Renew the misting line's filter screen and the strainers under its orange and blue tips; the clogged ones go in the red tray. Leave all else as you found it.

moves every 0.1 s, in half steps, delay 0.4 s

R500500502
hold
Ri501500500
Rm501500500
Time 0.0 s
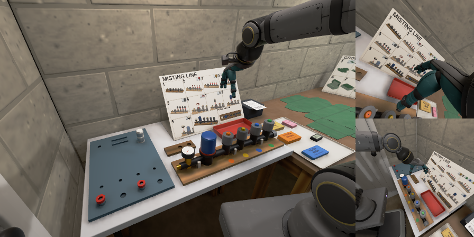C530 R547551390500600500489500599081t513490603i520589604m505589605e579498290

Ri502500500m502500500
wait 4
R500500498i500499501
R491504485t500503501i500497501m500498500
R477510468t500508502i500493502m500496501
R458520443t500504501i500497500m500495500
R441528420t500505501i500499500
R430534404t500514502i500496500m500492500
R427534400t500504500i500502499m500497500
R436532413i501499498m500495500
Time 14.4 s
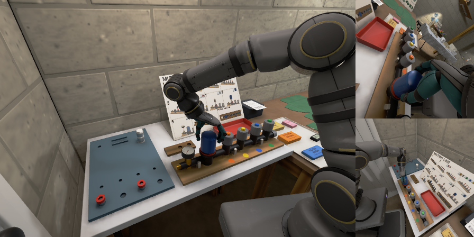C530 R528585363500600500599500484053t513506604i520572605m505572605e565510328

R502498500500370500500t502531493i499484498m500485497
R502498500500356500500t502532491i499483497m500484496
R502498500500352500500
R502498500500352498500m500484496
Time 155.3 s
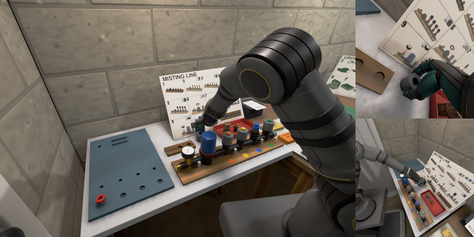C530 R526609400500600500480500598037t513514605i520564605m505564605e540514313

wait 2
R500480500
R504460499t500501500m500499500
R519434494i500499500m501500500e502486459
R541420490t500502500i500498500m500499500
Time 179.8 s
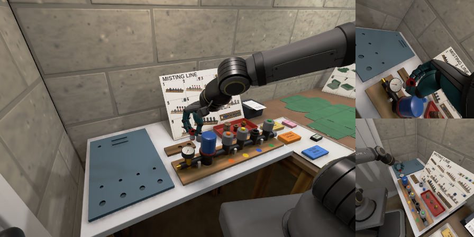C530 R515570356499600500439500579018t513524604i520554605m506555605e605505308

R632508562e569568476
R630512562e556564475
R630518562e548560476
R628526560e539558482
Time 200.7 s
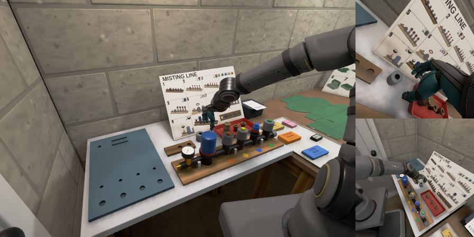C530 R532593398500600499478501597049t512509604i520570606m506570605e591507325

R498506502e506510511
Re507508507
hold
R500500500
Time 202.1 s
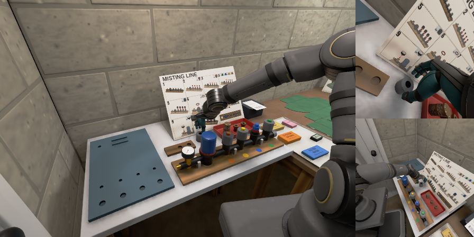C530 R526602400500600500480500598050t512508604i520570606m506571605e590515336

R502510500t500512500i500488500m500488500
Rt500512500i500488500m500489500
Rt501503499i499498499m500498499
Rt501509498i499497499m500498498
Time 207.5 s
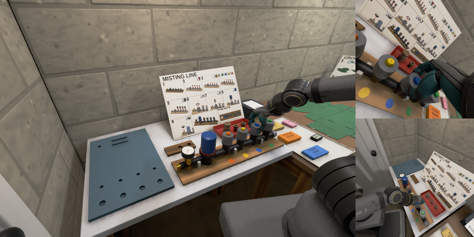C530 R579590386500600500480500598030t512518604i521561605m505561605e627518297

hold
R502498500t502516497i498492499m500492498
Rt500501500i500500501m500499500
Rt500499500i500501500m500501500
R500500500t500499500i500501500m500501500
Rt500498499i500501499m500502499
Rt500497500i500502500m500502500
Rt500491500i499508500m500508500
Rt501492500i499509499m500508500
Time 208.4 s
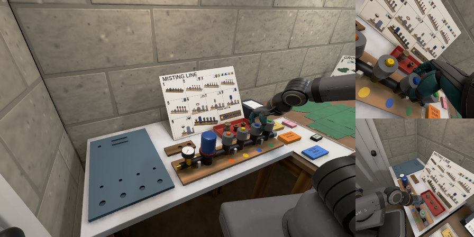C530 R579590386500600500480500598034t512517604i521563606m505563605e627518297

Ri499505500m501505500
Rt501498500i499501500m501501500
R500488502
R500470502e510510490
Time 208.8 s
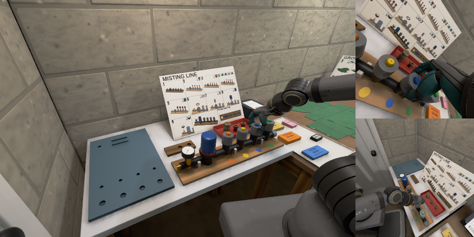C530 R579590385500600500480500598044t512511604i521568606m505568605e627518297

R502444500e513514483
R502424498e516516478
R509412482t500497500i500503500m500503500e517518464
R519410460t500499500i500500499m499500500e521526443
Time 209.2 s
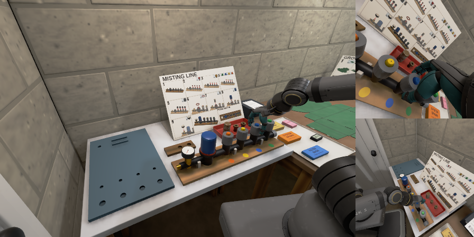C530 R579589385500600500480500598051t513508604i520571606m506571605e627518297

R530414435t500494500i500505500m500505500e523538422
R539420417t500497500i500501500m500502500e523548408
R538432415t500495500i500506500m500506500e519552413
R534444426i500502500m500501500e514546428
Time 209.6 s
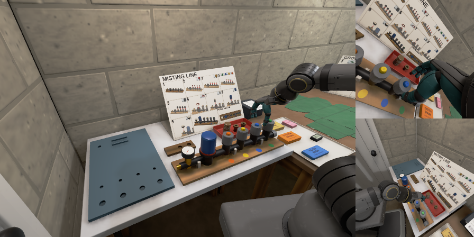C530 R580578384500600500480500598053t513507604i520572606m506572605e629520294

R524460446t500495500i500505500m500505500
R515474464
R508484480
R506492489i500501500
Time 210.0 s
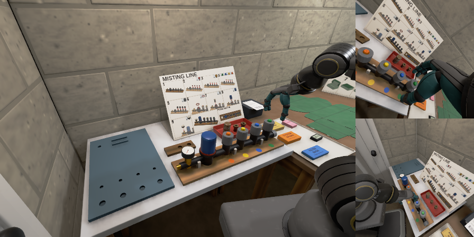C530 R585565372500600501480499598061t512502604i520576605m505576605e632527281

R503496495
hold
hold
hold
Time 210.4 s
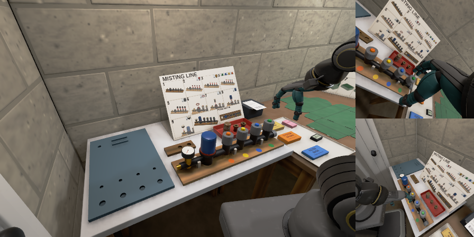C530 R588561365500600500480500598069t512498604i520580605m505580605e633532274

hold
hold
hold
hold
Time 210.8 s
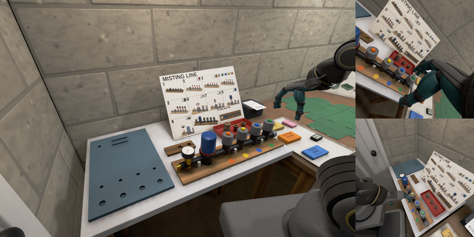C530 R588560365500600500480500598070t512498604i520580605m505580605e633532273

hold
hold
hold
hold
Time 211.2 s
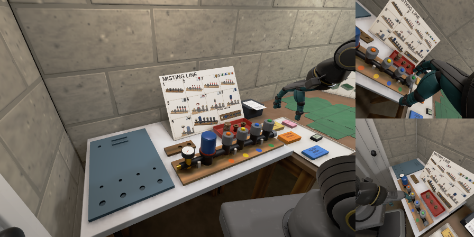C530 R588560365500600500480500598070t512498604i520580605m505580605e633532273

done
